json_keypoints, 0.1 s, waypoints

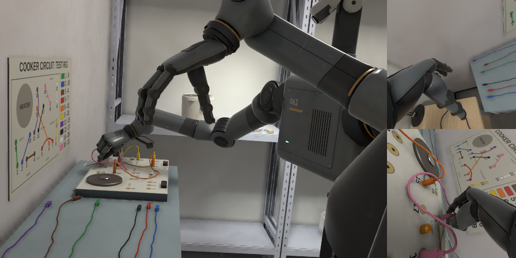R 537 -702 65, 53 -28 -80, 75 60 29, 0, tips 16 37 123, 24 56 124, 6 45 64, -14 43 56. L 547 184 372, 0 0 -100, -100 0 0, 96, tips 17 13 122, 29 -106 123, 6 -107 125, -18 -107 121. Base. Camera 769 811 468, -37 -91 -17, -93 36 8
{"right": {"points": [473.7, -669.2, 161.4, 530.0, -708.2, 62.4, 544.9, -696.3, 68.2], "thumb": [15.6, 36.6, 123.3], "index": [24.3, 55.9, 124.3], "middle": [5.6, 44.8, 63.6], "ring": [-13.6, 43.1, 56.3]}, "left": {"points": [547.0, 184.1, 492.0, 489.0, 184.0, 372.1, 605.0, 184.1, 372.0], "thumb": [16.9, 12.7, 121.9], "index": [29.1, -106.0, 123.5], "middle": [5.6, -106.9, 124.6], "ring": [-18.0, -107.0, 121.0]}, "base": [0.0, 0.0, 0.000]}

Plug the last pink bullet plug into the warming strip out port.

{"right": {"points": [472.1, -668.4, 157.3, 528.2, -707.3, 58.1, 543.2, -695.4, 63.9], "thumb": [22.9, 59.2, 114.5], "index": [22.4, 34.7, 114.5], "middle": [5.6, 44.9, 63.5], "ring": [-13.4, 42.2, 56.2]}, "left": {"points": [547.1, 183.7, 492.2, 489.0, 183.7, 372.2, 605.0, 183.7, 372.1]}, "base": [-0.3, -0.1, 0.000]}
